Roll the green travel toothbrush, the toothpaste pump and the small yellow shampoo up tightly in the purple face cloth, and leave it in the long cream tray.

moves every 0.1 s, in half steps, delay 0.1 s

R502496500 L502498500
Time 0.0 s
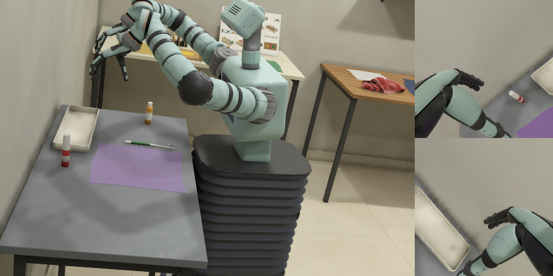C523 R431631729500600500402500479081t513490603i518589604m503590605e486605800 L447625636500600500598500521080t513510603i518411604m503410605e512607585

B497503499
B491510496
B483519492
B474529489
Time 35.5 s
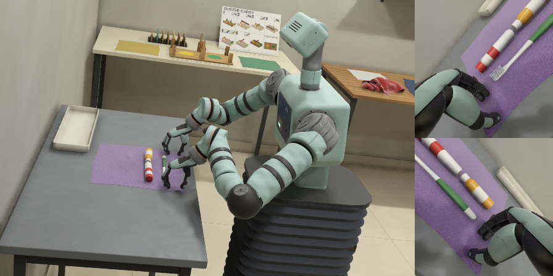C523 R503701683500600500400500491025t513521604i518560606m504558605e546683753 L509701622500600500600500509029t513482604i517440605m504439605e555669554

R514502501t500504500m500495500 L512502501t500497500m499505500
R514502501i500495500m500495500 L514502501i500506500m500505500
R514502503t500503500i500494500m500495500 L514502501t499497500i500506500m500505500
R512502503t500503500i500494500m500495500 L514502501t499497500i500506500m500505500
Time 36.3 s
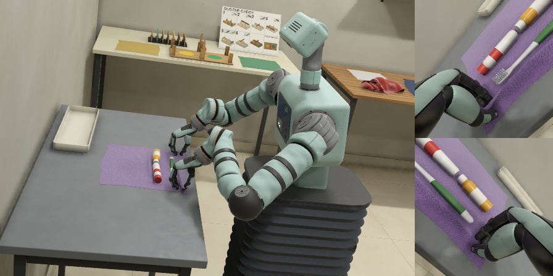C523 R507701684500600500400500491005t513530604i518548606m504547605e548684753 L513701623500600500600500509011t513475604i517452606m503451605e556669553

R500494500t500504500i500494499m500495500 L500492500t500496500i500506499m500505500
R496484500t500504500i500493498m500495500 L498484500t500496500i500507498m500505500
R494472499t500504500m500495500 L494472501t500496500i500506498m500505500
R494468499t500506500m500495500 L492468499t500496500m500505500
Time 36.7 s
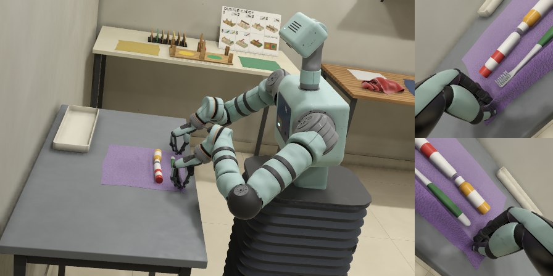C523 R506699684500600500400500491000t513531605i518543605m504542606e547683753 L512699623500600500600499509001t513471604i517459605m503457605e555669553

R496478500t500507500 L496480498t500495500m500505500
Rm500497499 Lt500494500i500503499
Rt501514495i499494498m500494497 Lt500495500
R502498500t502525489i498487494m501491494 L502496502t501488496i499507498m501505497
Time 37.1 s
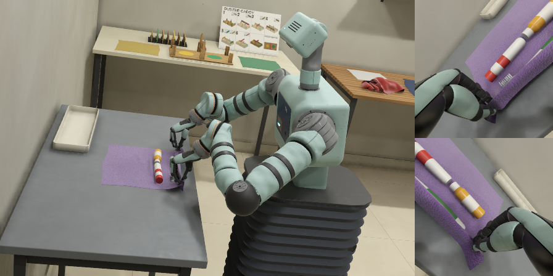C523 R505696684500600500400500491000t512533606i518540605m503540607e545682752 L511696622500600500600499509000t513470605i518458605m503460607e554666553

Rt504531484i497482490m501490493 Lt502478491i498514494m501509495
Rt504529486i497481490m502491494 Lt503470485i497519490m501511493
hold
hold
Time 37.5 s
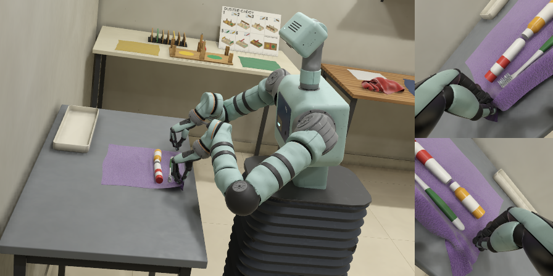C523 R505696684500600500400500491000t511540604i518539604m503538605e545682752 L511696622500600500600500509000t513470605i518459605m505461606e554666554

Rt502497500i500503501m500504500 Li497519490
hold
Rt502497500m501503500
Rt502505498i499495498m501499499
Rt501507497
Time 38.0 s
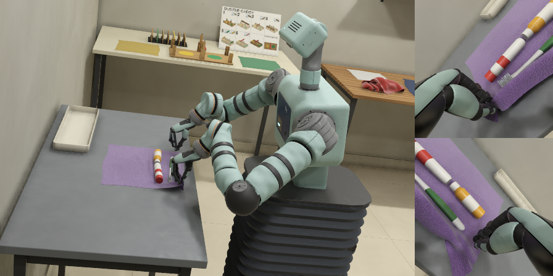C523 R505696683500600500400500491000t512537604i518543606m503541605e545682752 L511696622500600500600500509000t513469605i518458605m504461606e554666554

Rt501503499i500497499m499500500
Ri500498499
Rt501502499
Rt500502499
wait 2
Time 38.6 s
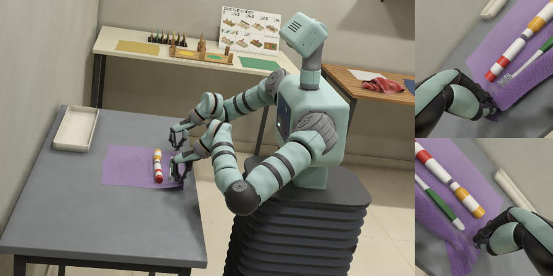C523 R505696683500600500400500491000t511538603i519542605m502541605e545682752 L511696622500600500600500509000t513469605i518458605m504461606e554666554

Ri500498500
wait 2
Rt500501499
Ri500499499
Rt500500499i500499500m500501501
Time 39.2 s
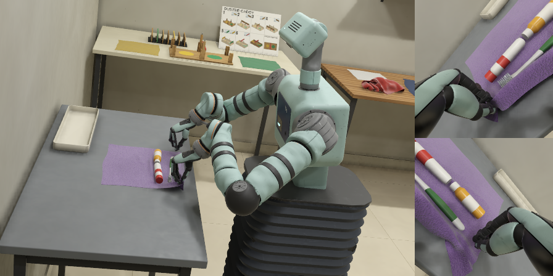C523 R505696683500600500400500491000t511538603i519542606m502541605e545682752 L511696622500600500600500509000t513469605i518458605m504461606e554666554

Rt500502499m501500500
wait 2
Ri499498499
Rm499500500
hold
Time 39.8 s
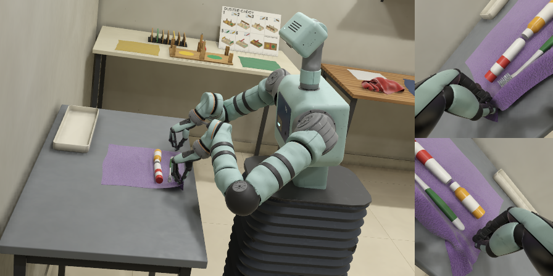C523 R505696683500600500400500491000t512538603i519542606m503542605e545682752 L511696622500600500600500509000t513469605i518458605m504461606e554666554

hold
hold
hold
hold
Rm501500500
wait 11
Rt500501500
Rt500501499
hold
hold
hold
hold
hold
hold
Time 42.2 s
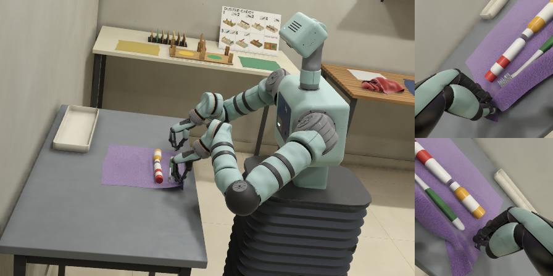C523 R505696683500600500400500491000t511537602i519542605m503541605e545682752 L511696622500600500600500509000t513469605i518458605m504461606e554666554

hold
hold
hold
hold
hold
hold
hold
hold
hold
hold
hold
hold
hold
Rm500499500
hold
hold
hold
hold
hold
hold
hold
hold
hold
hold
hold
hold
Rt501502500
hold
hold
hold
hold
hold
hold
Rt500501499
hold
hold
hold
hold
hold
hold
hold
hold
hold
Rm500499499
hold
hold
hold
hold
hold
hold
hold
hold
hold
hold
hold
hold
hold
hold
hold
Rt500502500
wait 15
Rt500501499
hold
hold
hold
hold
hold
R504496502i501499500
R508498501500500502500t500494501i501505501m500506501
R512498501t500484501i501514501m499515501
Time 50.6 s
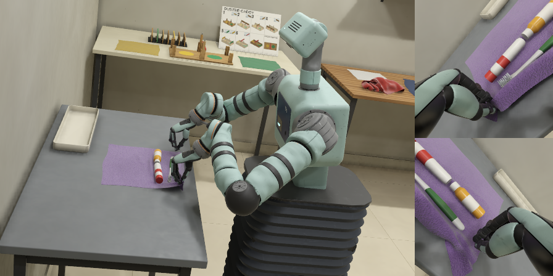C523 R505696684500600500400500491000t512537603i519543606m503541605e545682752 L511696622500600500600500509000t513469605i518458605m504461606e554666554

R514498503498498502500t500478501i500520501m499522502
R514500503498498504500i499517500m501515500
R512500503m501509499
R512502501500500502500
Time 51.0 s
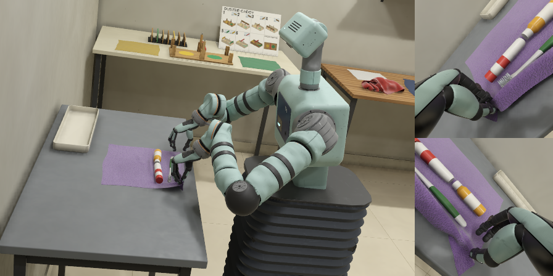C523 R508696684498600500400498490028t512519604i520560607m502560606e547683753 L511696622500600500600500509000t513469605i518458605m504461606e554666554

R512508501500500502500i499501499
R508516501
R504520502
R502516500t501501501
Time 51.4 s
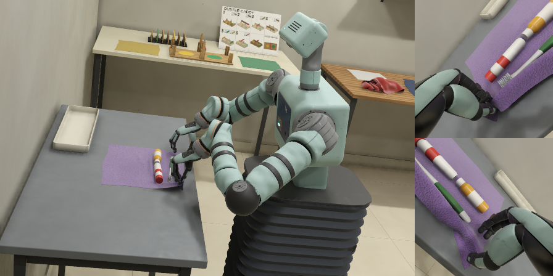C523 R510699684497600500401497490036t512515604i519563606m503562605e549684754 L511696622500600500600500509000t513469605i518458605m504461606e554666554

R502510500t501503501i499497500m500498500
R500504500t501505501i499495500m500495500
R498504500
R494506501t501505500i500495500m500495500
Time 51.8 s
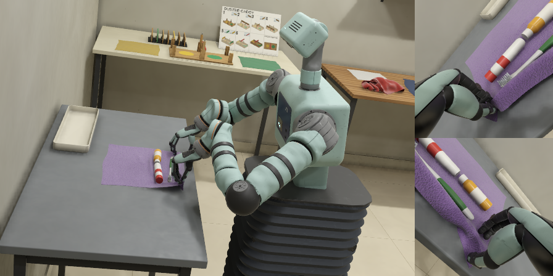C523 R510701684497600500401497490033t512515604i518561605m503561605e550684755 L511695622500600500600500509000t513469605i518458605m504461606e554666554

R490506499t501506500i500495500m500495500
R488506499i500495500m500495500
R488506499i500494500m500495500
R488506499t501508500i500494500m500495500
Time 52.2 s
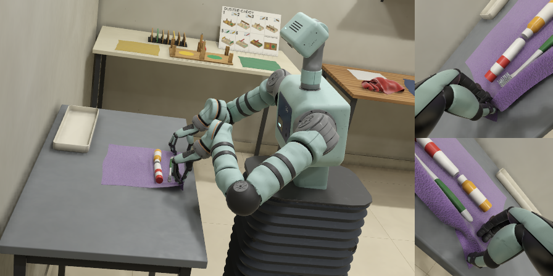C523 R508701684498600500401498490027t511515605i518555605m503555605e549684754 L511696622500600500600500509000t513469605i518458605m504461606e554666554

R488506501i500494500m500495500
R492506501t502509500i500494500m500495500
Rt501509499i500494500m500495500
Rt501510499i500494500m500495500
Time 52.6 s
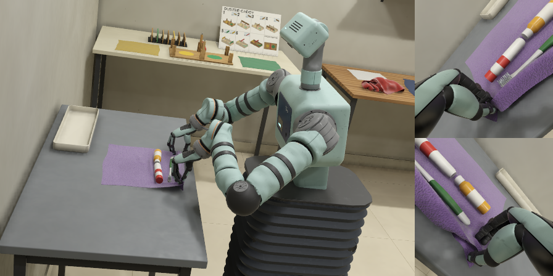C523 R506701684498600500401498490019t511517605i518548606m503549605e548683754 L511696622500600500600500509000t513469605i518458605m504461606e554666554

R500504502t501511499i500494499m500495500
R498496500i500493498m500495500
R496486500t501507500m500495500
R496474500500500498500t501506500m500495500 L502496500
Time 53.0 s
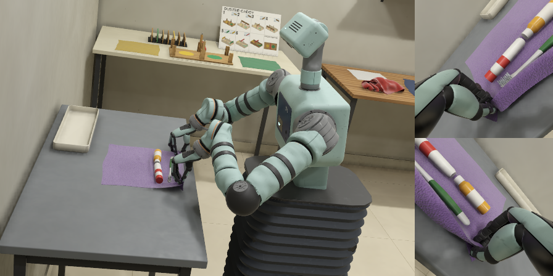C523 R505701684497600500401497490004t512526605i518541605m503543605e548683754 L511696622500600500600500509000t513469605i518458605m504461606e554666554

R496470500499500494500t501506500
R498478498t500508499
Rt500505499i500501500
Rt501515495i499493497m501494497
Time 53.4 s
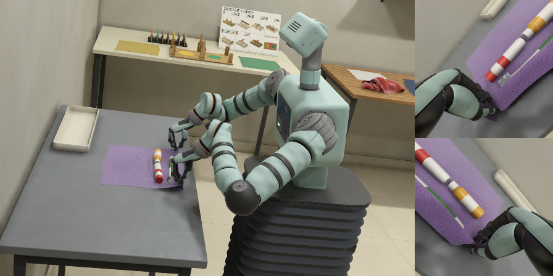C523 R504696684500600499400500490000t512528606i518541605m503540606e545681753 L511695622500600500600500509000t513469605i518458605m504461606e554666553

Rt503524491i498486494m501491495
Rt504530486i497481491m502489493
hold
hold
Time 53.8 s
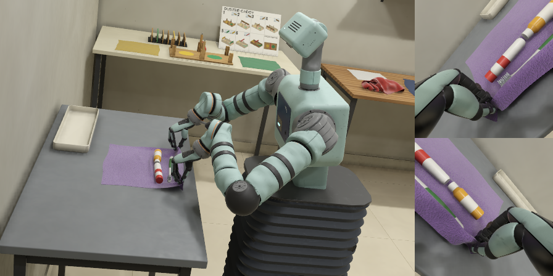C523 R504696684500600499400500490000t513529605i518541605m505540606e545681753 L511696622500600500600500509000t513469605i518458605m504461606e554666553

hold
Rt503531485
Ri497482490
hold
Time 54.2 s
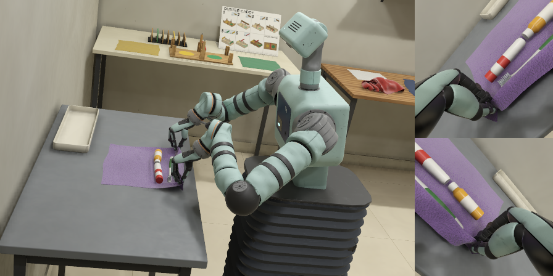C523 R504696684500600499400500490000t513529605i518541605m502539605e545681753 L511696622500600500600500509000t513469605i518458605m504461606e554666553

hold
Ri497481490
Rt503530486
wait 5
R492486499 L490486499
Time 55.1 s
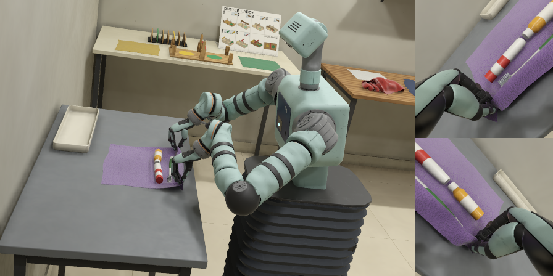C523 R504696684500600499400500490000t513530605i518542605m502539605e545681753 L511696622500600500600500509000t513469605i518458605m504461606e554666553

R478474498 L476474498
R459472496 L457474496
R443476495 L439478493
R435490494 L431490492
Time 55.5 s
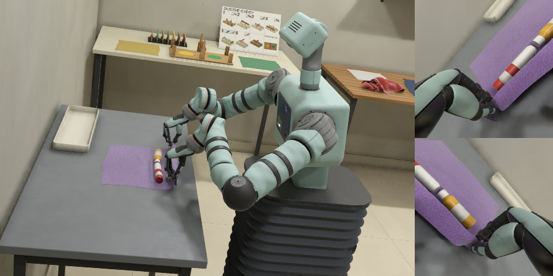C523 R497692683500600500400500490000t513530605i518542605m502539605e542679751 L503691622501600500600499509000t513469605i518458605m504461606e551663554

R435506494 L431506492
R443520495 L441522493
R455530496 L453530496
R474528498 L472530497
